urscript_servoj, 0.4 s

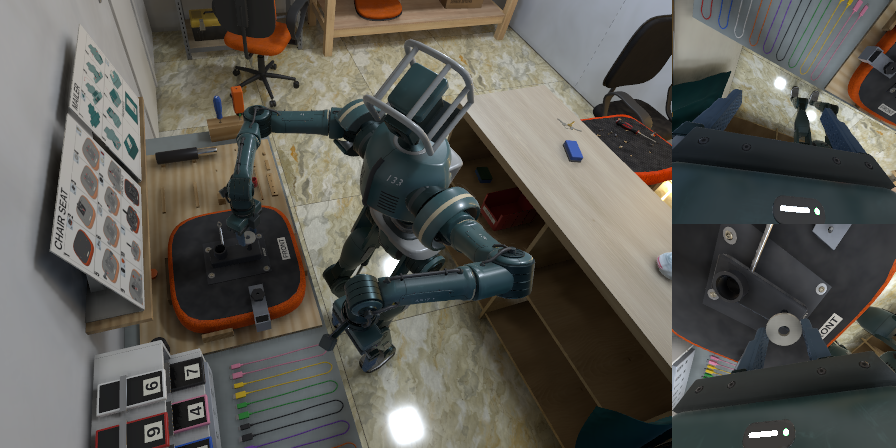R joints 87 36 -87 96 88 -92 120, 481 -144 192, 0 0 -100, -87 -50 0, 47. L joints -29 130 36 89 124 -91 21, 449 366 385, 0 0 -100, 0 -100 0, 110. Torso joints 449. Base. Camera 732 640 1277, -37 -50 -78, -85 52 7
servoj([1.5187, 0.6223, -1.5132, 1.6689, 1.5303, -1.6018, 2.0912]) # right
rq_move(147) # right
servoj([-0.5020, 2.2625, 0.6280, 1.5583, 2.1634, -1.5848, 0.3727]) # left
rq_move(0) # left
set_torso([0.449])
set_base([0.000, 0.000, 0.0000])

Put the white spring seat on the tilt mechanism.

servoj([1.4792, 0.6229, -1.5294, 1.6664, 1.4948, -1.5663, 2.0882]) # right
rq_move(170) # right
set_base([0.000, 0.000, -0.0004])
